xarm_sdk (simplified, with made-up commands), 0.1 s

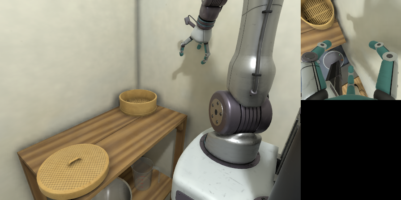R 298 -270 317, 35 -39 -85, -76 -65 -1, 88, tips 0 -53 123, 43 25 123, -43 25 123. Camera 3 417 429, 55 -73 -41, -79 -61 2
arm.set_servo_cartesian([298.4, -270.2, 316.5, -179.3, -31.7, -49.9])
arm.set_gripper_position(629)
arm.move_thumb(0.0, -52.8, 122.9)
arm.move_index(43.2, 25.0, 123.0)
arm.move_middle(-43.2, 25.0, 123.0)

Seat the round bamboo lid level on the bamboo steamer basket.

arm.set_servo_cartesian([298.2, -269.8, 316.7, -192.3, -29.6, -24.7])
arm.set_gripper_position(496)
arm.move_thumb(0.0, -46.8, 122.9)
arm.move_index(32.2, 19.0, 118.0)
arm.move_middle(-32.2, 19.0, 118.0)
